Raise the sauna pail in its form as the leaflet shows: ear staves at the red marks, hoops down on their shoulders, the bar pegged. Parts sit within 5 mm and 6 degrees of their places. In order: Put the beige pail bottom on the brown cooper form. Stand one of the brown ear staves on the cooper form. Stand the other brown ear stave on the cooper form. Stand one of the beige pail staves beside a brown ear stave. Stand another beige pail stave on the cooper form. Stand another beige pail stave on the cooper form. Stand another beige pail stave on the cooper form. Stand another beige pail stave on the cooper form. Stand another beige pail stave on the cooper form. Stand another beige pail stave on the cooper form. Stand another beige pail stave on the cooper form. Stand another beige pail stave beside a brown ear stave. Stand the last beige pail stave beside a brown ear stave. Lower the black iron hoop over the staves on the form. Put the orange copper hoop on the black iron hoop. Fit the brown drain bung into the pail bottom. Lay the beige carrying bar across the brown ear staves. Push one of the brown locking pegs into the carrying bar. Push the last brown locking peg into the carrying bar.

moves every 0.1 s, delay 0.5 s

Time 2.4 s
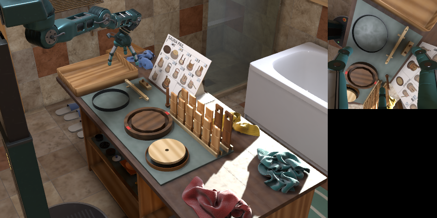C534 R448770765500600500588500548148t500416653i573542653m427542653e427691723

hold
R501500500
R504501500501499500500
R510503499503498499500
R518505498506496498500
R525507497508495497500
R532508496509493496500
R538509493510491495500
R542509489511489494500e516522482
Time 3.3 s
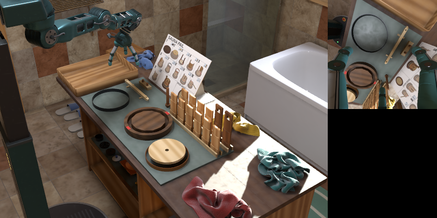C534 R450770766501600502587499549148t500416653i573542653m427542653e428693722

R546509485512487493500e516523479
R549509480512486492500e515525474
R551509473511484490500
R551508466509483489500
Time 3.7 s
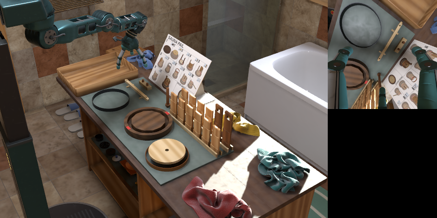C534 R463773764505599515581487557148t500416653i573542653m427542653e433697717

R548508459507481488500
R545507451505480488500
R541507443503479488500
R536507437500479488500
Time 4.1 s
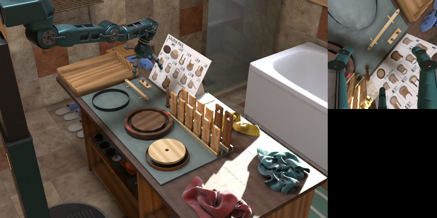C534 R483777757510594533566468568148t500416653i573542653m427542653e440707707

R529508430497479489500
R522507426494479490500
R515506422491479491500
R508506421489481493500
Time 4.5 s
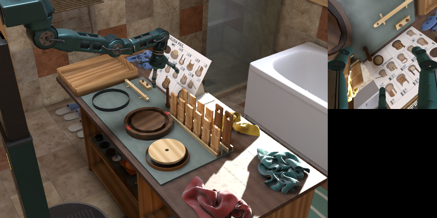C534 R503780737514588545538454580148t500416653i573542653m427542653e444718692

R501505420488482495500
R495504421486484497500
R490503423485485499500
R486501428485487500500
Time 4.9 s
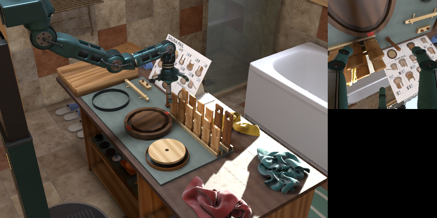C534 R514783706513590543504457590148t500416653i573542653m427542653e444729676

R484500434486489501500
R482499441487490502500
R482498449488492503500
R483498457489494504500
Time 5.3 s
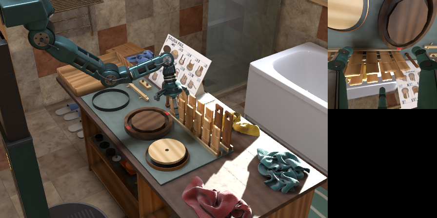C534 R513785672509596528480475595148t500416653i573542653m427542653e440739663

R485498465491496503500
R488498474494497503500
R491498484496498502500
R496498492
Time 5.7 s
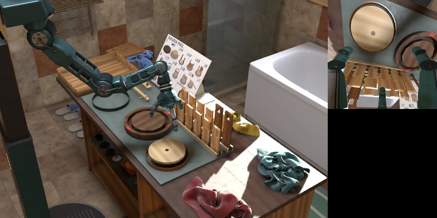C534 R506784646504599511466492594148t500416653i573542653m427542653e434745655

R498500498
hold
hold
hold
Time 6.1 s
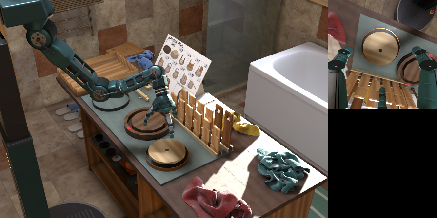C534 R500783634500600501462499592148t500416653i573542653m427542653e431747652

Rt500499499i501501499m499501499
Rt500493496i506504496m494504496
Rt500485490i514508491m486508491
Rt500479486i518511488m481511488
Rt500482487i516509488m484509488
Rt500491492
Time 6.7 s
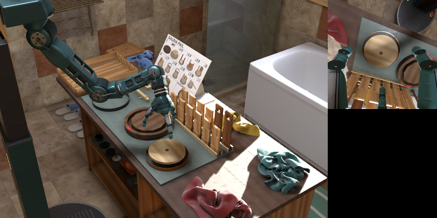C534 R500783633500600500462500592148t500416652i573542652m427542652e431748651

hold
hold
hold
R502509501
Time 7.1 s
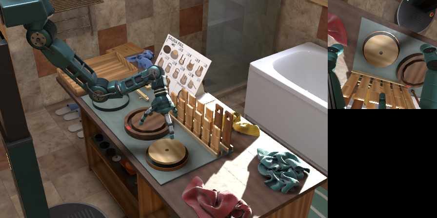C534 R500783633500600500462500592148t500395639i590552641m409552641e431748651

R504521502499500501500
R506535503
R508544504
R508549505
R506547505
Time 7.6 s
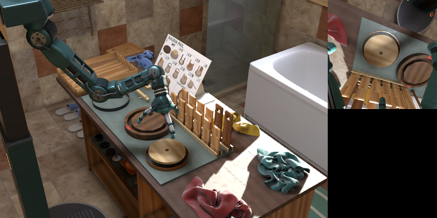C534 R500784633500600500462500592148t500392635i594554638m406554638e431748652

R504538503
R502527502500499499500
R501515501
R500507501
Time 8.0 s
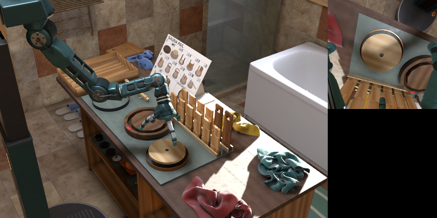C534 R503799634499600500462500592148t500392635i594554638m406554638e431747653

R500502500
hold
hold
R499509500
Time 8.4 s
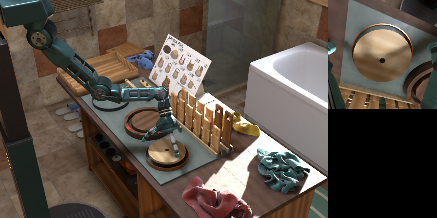C534 R504814636499600500461500592148t500392635i594554638m406554638e432746653

R499518499
R499520499500501499500
R500517499
R500511500
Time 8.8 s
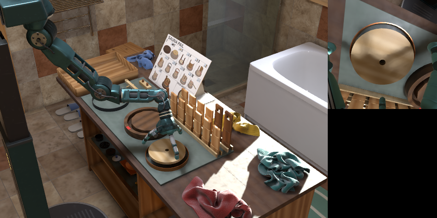C534 R504815636500600500461500592148t500392635i594554638m406554638e433746653

hold
hold
hold
R499500500t500505505i494497503m506497503
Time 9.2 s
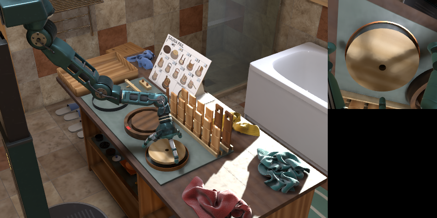C534 R504822635500600500462500592148t500392635i594554638m406554638e434745653

Rt500511509i490494507m510494507
Rt500511509i489494508m511494508
Rt500511508i490494508m510494508
Rt500509507
Rt500508505i498499501m500500499
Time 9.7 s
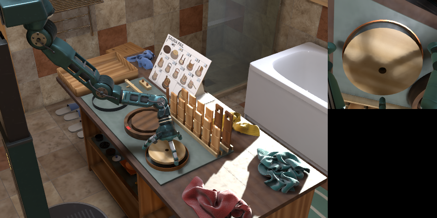C534 R504823636500600500462500592148t500393636i592553639m408553639e434745653

Rt500503500i489494505m511494505
Rt500511502i477487508m523487508
Rt500518504i467481509m534481510
Ri469482509m532482510
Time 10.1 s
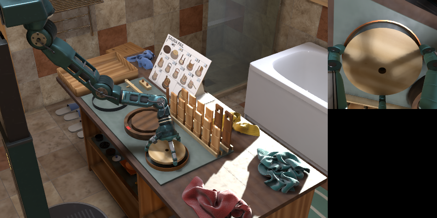C534 R504823636500600500462500592148t500406647i582547647m417548646e434745653

R500496501t500518506
R499489504
R497485514
R493488527500500501500
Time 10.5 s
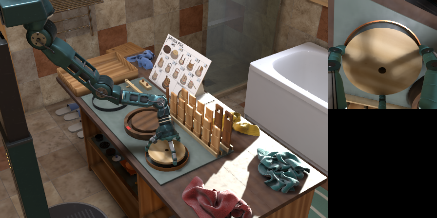C534 R504823636500600500462500592148t500408646i580546647m419547646e434745653

R489491541
R485493553499501501500
R482494559
R480495560
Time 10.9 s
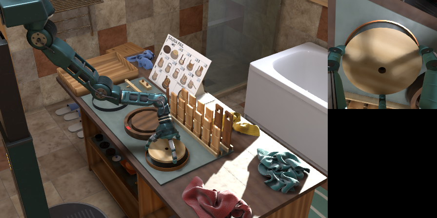C534 R503820638500600500462500592148t500408646i579546647m420546647e432747654

R478496560
R477497559
R478499557
R479501554501500500500
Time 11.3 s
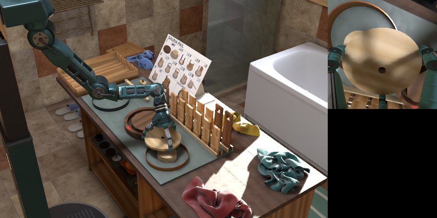C534 R497817658499600499463501593148t500408646i579546647m420546647e427750663

R481504546501499500500
R485507533501499500500
R491508519
R495506508501500500500
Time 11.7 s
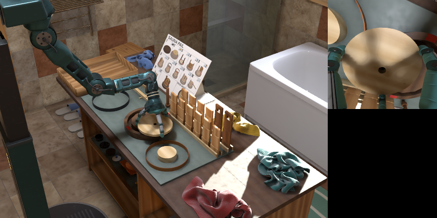C534 R487816683500600498463501593148t500408646i579546647m420546647e421752673

R498503503
hold
hold
hold
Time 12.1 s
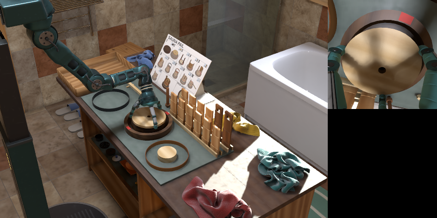C534 R481818698500600499462501592148t500408646i579546647m420546647e419751680

R500504500501500500500
R500508500
R500508500
R501504500
hold
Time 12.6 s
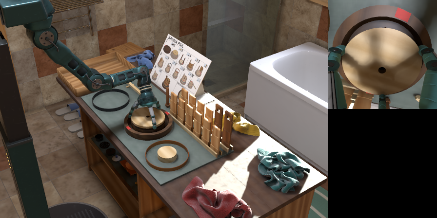C534 R480819699500600500462500592148t500408646i579546647m420546647e419751680

R500500500
hold
hold
Rt500514505i478487508m523486509
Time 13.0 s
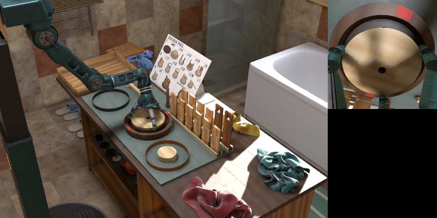C534 R480822699500600501462499592148t500408646i579546647m420546647e419751680

Rt500505502i493496504m507496504
Rt500499500i501500500m499500500
Rt500499499i501500499m499500499
Rt500498499i501500499m499500499
Rt500498498i501501498m499501498
R500500500t500493495i505503496m495503496
Ri506504495m494503495
Rm496502497
Rt500498499
hold
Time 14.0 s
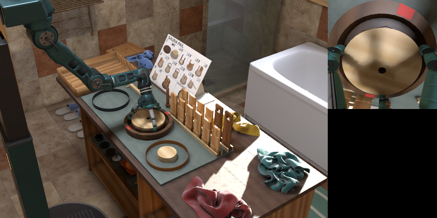C534 R480822699500600501462499592148t500405645i582547646m417548645e419751680

hold
R500490500t500506505i496497504m504498504
R500479500t500512509i491495508m509495508
R502471503500499499500t500512508i490494508m510494508
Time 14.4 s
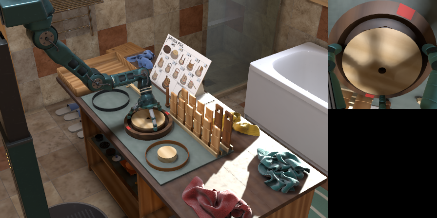C534 R480822699500600501462500592148t500398640i588551641m412551641e419750680

R506467507500499498500t500511507i489494508m511493508
R514461514500499496500t500508504i489494505m511493505
R522457520501499493500t500507503i490494504m511494504
R530455521501501491500t500506501i491495501m509495501
R535455518502503491500t500506500i490494500m509495500
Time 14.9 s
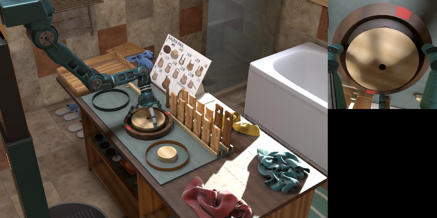C534 R481817699500600501462500592148t500406647i583548646m417548646e418751680

R540455512502505490500t500506500i490494500m510494500
R542456508503506490500t500507500i489494500m510494500
R543456505503506490500t500509500i489494500m511494500
R543456504503507489500t500509500i489494500m510494500
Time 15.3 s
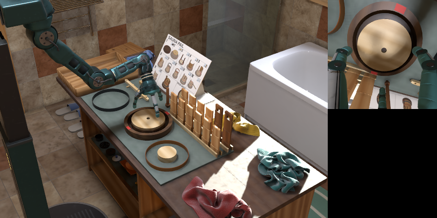C534 R488800705508600502461502592146t500417652i570541652m430540652e423747684

R540459503503507489500t500509500i489494500m511494500
R536463502503506490500t500508500i489494500m511494500
R528471502503504493500t500509500i489494500m511494500
R519480501502503495500t500509500i489494500m510494500
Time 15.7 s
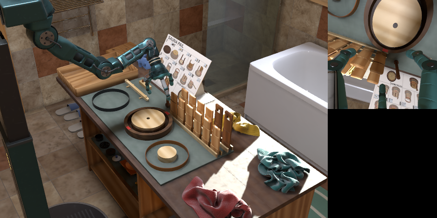C534 R505781711522597504468503595121t500426653i557533652m443533652e433735690

R511489500501502496500t500510500i490494500m510494500
R505494500t500510500i490494500m510494500
Rt500510500i496498500m509495500
R500499500t500512500i496498500m504497500
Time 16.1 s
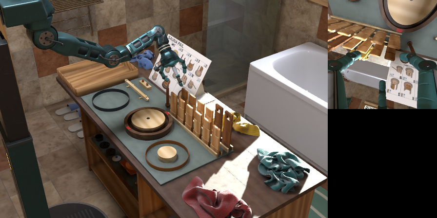C534 R521764712536593505477503597093t500437653i544525652m456526652e442722692

R500500500t500512500i497498500m503498500
Rt500512500
Rt500503499i495497499m506497499
Rt500509497i486492495m514492495
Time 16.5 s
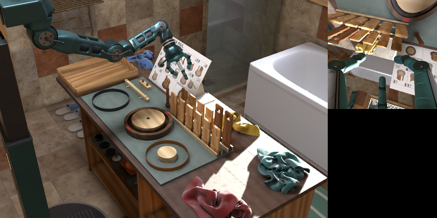C534 R526760712540591506480503598067t500450653i532518652m468519652e443720693

Rt500502500i499499500m502499500
Rt500509498i493496497m507496497 B498500495
Rt500499502i507504503m492505503 B495500485
Rm493504502 B492500472
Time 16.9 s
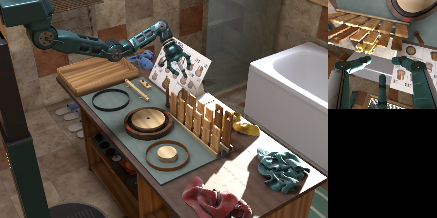C534 R526760712540591506480503598051t500465653i529517652m472516652e443719693

R499499497 B489500461
Rt500499500 B486501452
R500499497 B483501443
B481501436
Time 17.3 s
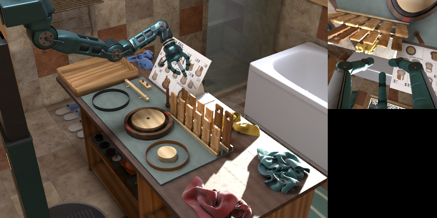C534 R526760711540591506480503598035t500471651i521512650m480512650e443720691

B478501430
R499500500 B477502424
B476502420
B476502419
